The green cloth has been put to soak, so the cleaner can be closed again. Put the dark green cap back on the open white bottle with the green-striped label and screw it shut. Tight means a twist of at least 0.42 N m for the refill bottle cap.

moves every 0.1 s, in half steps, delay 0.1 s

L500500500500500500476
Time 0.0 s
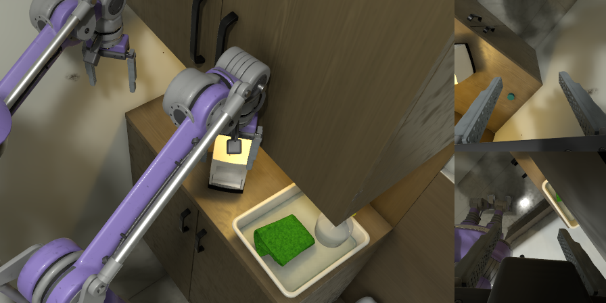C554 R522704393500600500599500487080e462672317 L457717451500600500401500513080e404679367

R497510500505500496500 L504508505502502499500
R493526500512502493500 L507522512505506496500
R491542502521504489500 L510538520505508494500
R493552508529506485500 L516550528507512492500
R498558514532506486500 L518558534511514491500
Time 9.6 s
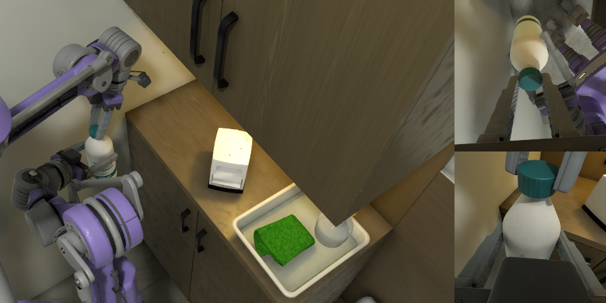C554 R449763440547543577586500448067e472672339 L447742437470595488538500407031e401676362

L502504499499594498500
L502506499498596497500
L500506500498596497500
L500506500496594498500
L502506499496594498500
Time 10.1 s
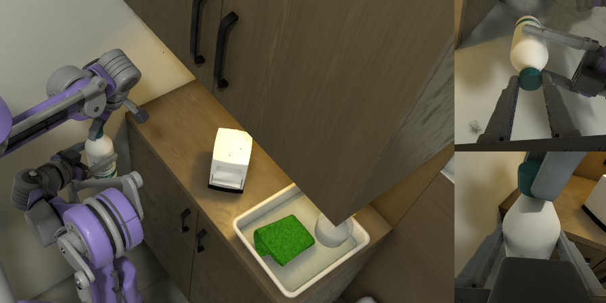C554 R449763439547543577586500448068e472672339 L447743437474595518444500417031e393673351

L502504499496596498500
L500504497497596500500
L500506497497592500500
L500506497496574501500
L500506497497554502500
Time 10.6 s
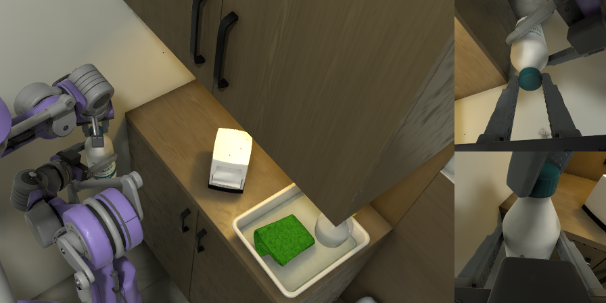C554 R449763439547543577586501448067e472672339 L447743437494595531402500482031e383671340

L500504497497530502500
hold
R501496502
hold
L499504498498500501514
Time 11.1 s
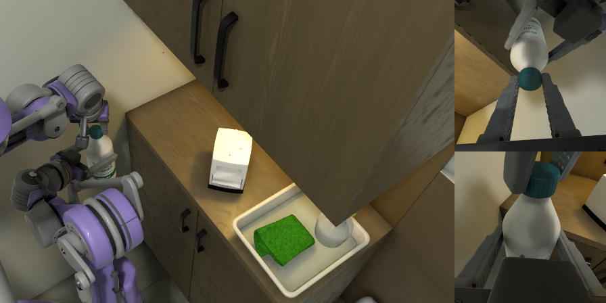C554 R449763439546543578586501448067e472672339 L447743437497595531400500491031e382671338

L499502498
L499500498497496500500
L500498500490478493500
L501498502480456487500
L501502502472432484500
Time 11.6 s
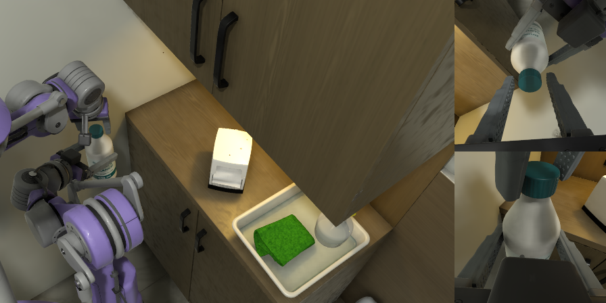C554 R449763439547543578586500448067e472672339 L447742437497597523404503474045e385671341

L500502500468412484500
L500500500473404488500
L500500500481404492500
L499500498491404495500
L500500497496404498500
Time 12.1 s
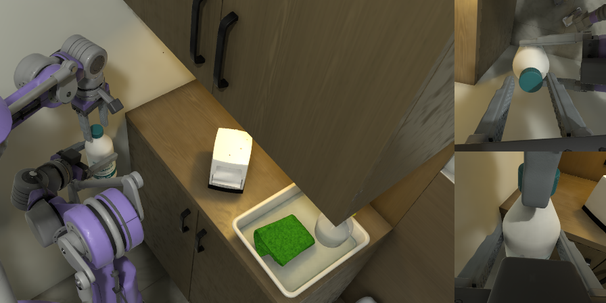C554 R449763440547543578586500448067e472672339 L447743437499600500461500408045e391672350

L502500499500402500500
L500500500501402502500
L500500500503404500500
L500500500502406499500
L500500500502424499500
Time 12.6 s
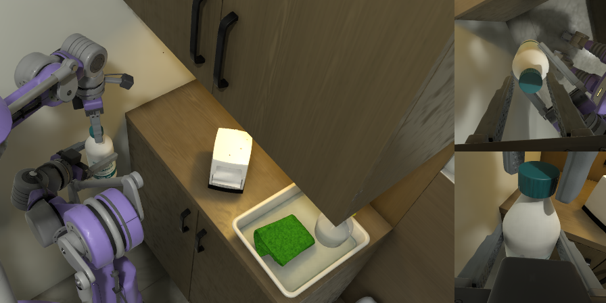C554 R449763440547543578586500448067e472672339 L447743437499600500550500413045e391672350

L500500500501446502472
L500500500500470500500
hold
hold
hold
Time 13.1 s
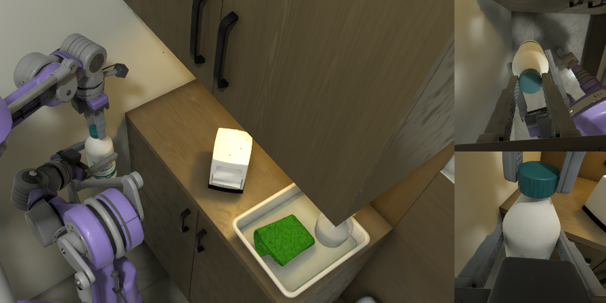C554 R449763440547543577586500448067e472672339 L447743437500600500570500429031e391672350

hold
L500500500501504502500
L500500500500524500500
L499500498500548500500
L499500498500574500500
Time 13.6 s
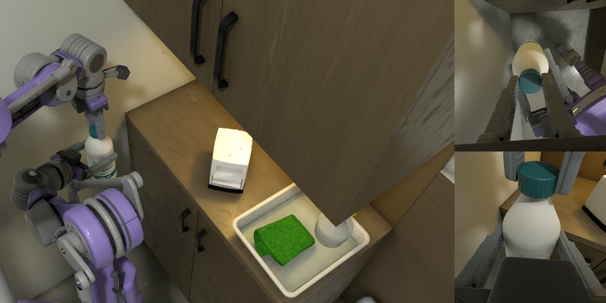C554 R449763440547543577586500448067e472672339 L447743437500600500556500417031e391672350

L500500500498594501500
L500500500498600501500
L500500500498602501500
L499500498497602500500
L497500500497602500500
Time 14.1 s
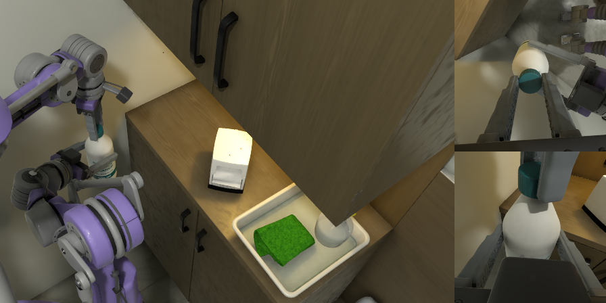C554 R449763440547543577586500448067e472672338 L447743437500600500457500410031e391672350

L498500501498602501500
L500500500498602501500
L500500500498602501500
L500500500498602501500
L498500501498602501500
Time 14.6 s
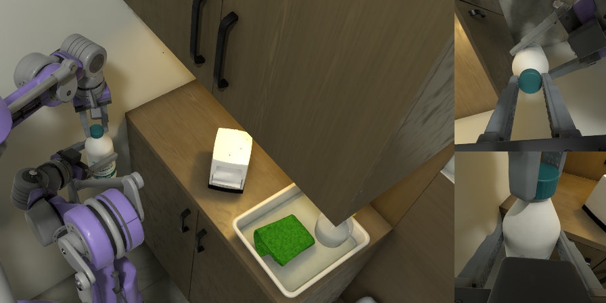C554 R449763440546543577586500448067e472672338 L447743437500600499403499476031e391672350

L498500501498602501500
L498500501498602501500
L500500500498602501500
L500500500500604500500
L500500500500604500500
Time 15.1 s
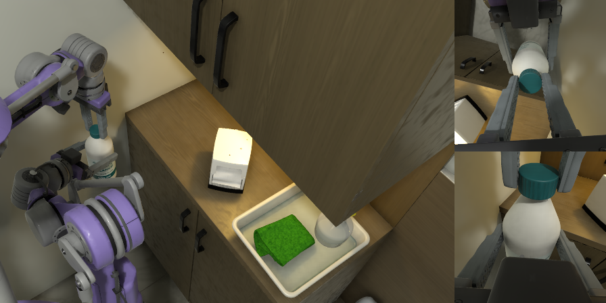C554 R449763440546543577586501448067e472672338 L447743437499600499426500567031e391672350

L498500501501602502500
L498500501501602502500
L500500500498602501500
L500500500498602501500
L500500500500602500500
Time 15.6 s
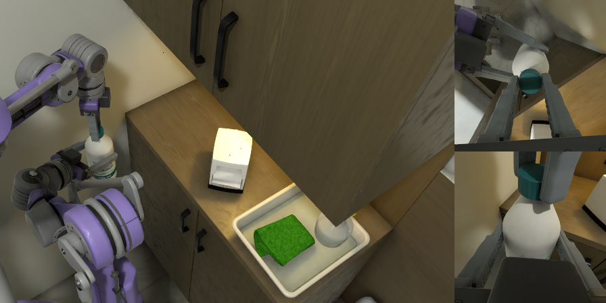C554 R449763440546543577586501448067e472672338 L447743437498600499514501599031e391672350

L500500500500602500500
L500500500500602500500
L500500500500602500500
R499498498500500497500 L500500500500602500500
L500500500500600500500
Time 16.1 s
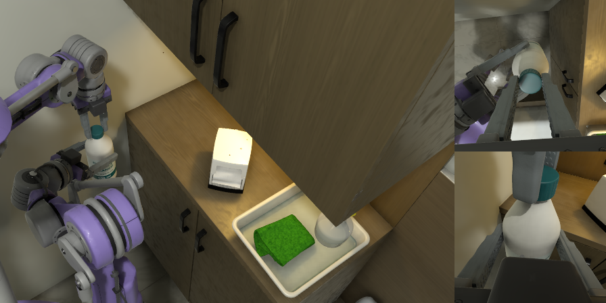C554 R449763439547543577585500448067e472672339 L447744437499600500590501544031e391672350

L500500500498590501500
R500498500 L500500500498576501500
L500500500500558500500
L498500501500544500500
R497498500502492499500 L497500500500530503500
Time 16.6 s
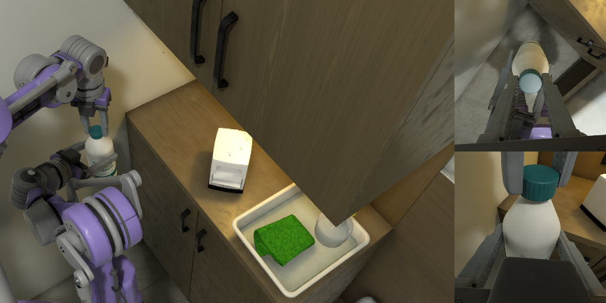C554 R449763439549543576584500446067e471672340 L447744437500600500598500483032e391672350

L500500500500520503500
hold
L500500500500508500500
hold
hold
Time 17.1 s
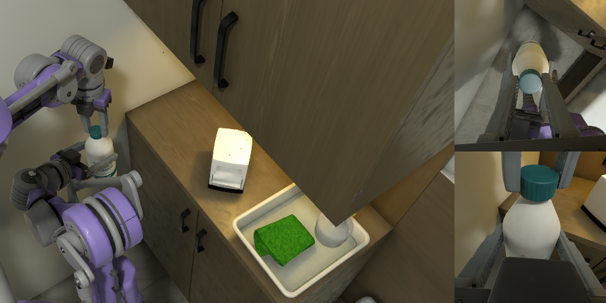C554 R449763439548542577585500448067e472672339 L447744437500600500597500476031e391672350

L500500500501506502519
hold
hold
hold
R502498499500500500500
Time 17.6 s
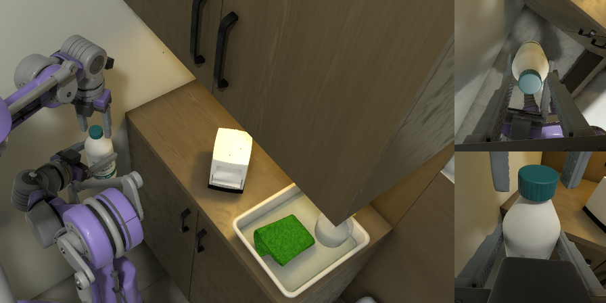C554 R449763439546542578586500450067e472672339 L447744437499600501596501474050e391672350

hold
L499496498
R500498500500502500500 L499478498
R504498502 L496456498
R522494516500498500500 L490440493
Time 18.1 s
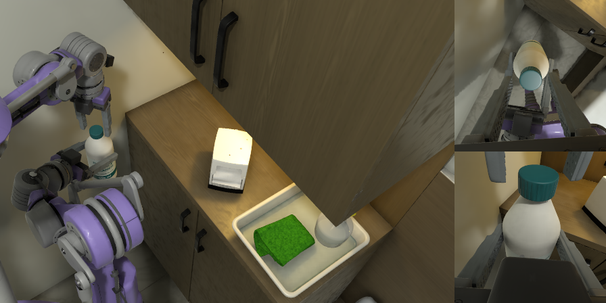C554 R449763440547542578586500449067e472672339 L447739437499600501596501473050e391672349

R544492531500496500500 L481434489
R565488546500494500500 L468442482
R578486559500494500500 L459458476
R585484561502494499500 L462476476
R585482561502494499500 L471490482
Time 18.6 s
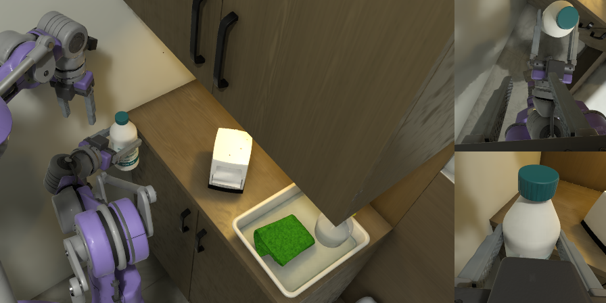C554 R470760455542542580589500454067e476672334 L437725431499600501596501473050e386671342

R585482561500494500500 L485498491
R586482560500494500500 L496500498
R588482559500494500500 L500500500
R588480559500494500500
R590480557502496499500
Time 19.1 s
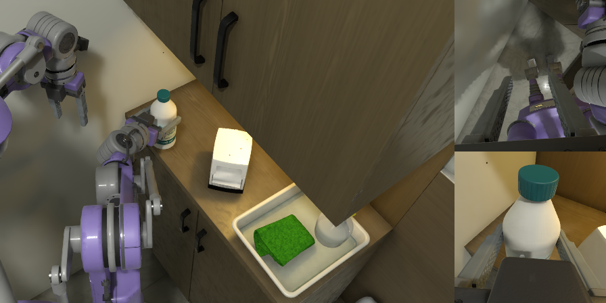C554 R491756470537543582591501459067e476672336 L436725431499600501596501473050e386671341

R593480552500496497500
R595480545499496498500
R598480538500496500500
R602482528502496499500
R605482518502496499500
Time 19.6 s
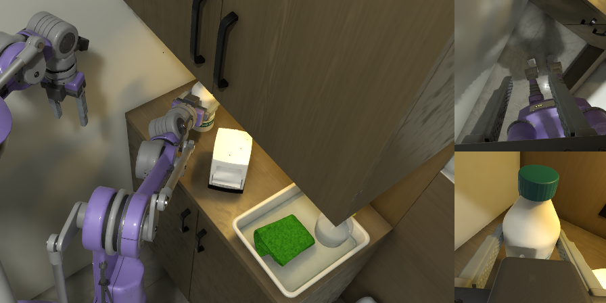C554 R518751481534543584593500463067e478673343 L436725431499600501596501473050e386671341

R606484507500496500500
R606490494500496500500
R604496481502496499500
R602502472
R598512467500498500500
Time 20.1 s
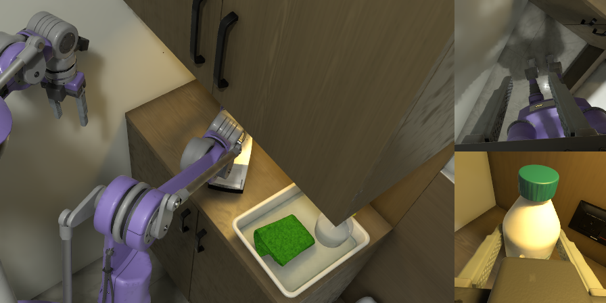C554 R547750479531542585594500466067e483675348 L436725431499600501596501473050e386671341

R596524467500498500500
R590540473
R582556482
R564566494499498498500
R543570500
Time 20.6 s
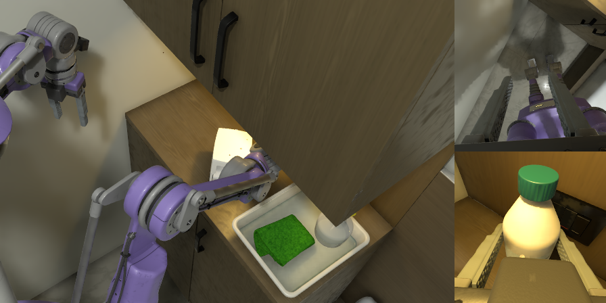C554 R570763473529542586595500468067e496681357 L436725431499600501596501473050e386671341

R521556501
R506536501
R500516500
R499504498
hold
